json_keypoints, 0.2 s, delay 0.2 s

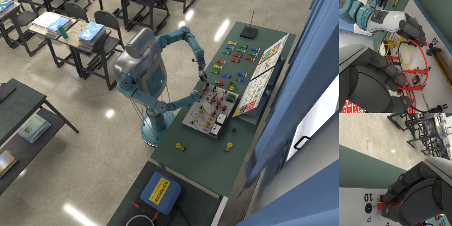R 436 131 88, 26 28 -92, -71 70 2, 5, tips 16 35 124, 24 54 125, 7 56 126. L 439 272 188, 44 12 -89, -26 97 0, 18, tips 15 -30 124, 24 -63 126, 6 -64 125. Base. Camera 926 -857 1607, -35 41 -84, 86 49 -12
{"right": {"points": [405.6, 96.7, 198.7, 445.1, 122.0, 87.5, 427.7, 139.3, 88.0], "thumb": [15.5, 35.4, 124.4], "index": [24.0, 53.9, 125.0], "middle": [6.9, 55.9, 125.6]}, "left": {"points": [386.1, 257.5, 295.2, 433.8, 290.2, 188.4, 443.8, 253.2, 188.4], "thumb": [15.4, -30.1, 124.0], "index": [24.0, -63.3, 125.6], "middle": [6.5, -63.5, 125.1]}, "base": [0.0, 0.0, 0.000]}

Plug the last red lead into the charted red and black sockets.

{"right": {"points": [407.2, 100.3, 190.1, 444.5, 123.9, 78.1, 430.3, 138.0, 78.1], "thumb": [15.8, 45.9, 121.2], "index": [22.8, 49.7, 123.4], "middle": [5.6, 49.3, 122.5]}, "left": {"points": [386.1, 257.5, 295.2, 433.9, 290.2, 188.4, 443.9, 253.1, 188.4], "thumb": [15.4, -29.9, 124.0], "index": [24.0, -63.2, 125.6], "middle": [6.7, -63.6, 125.1]}, "base": [0.1, 0.1, 0.000]}
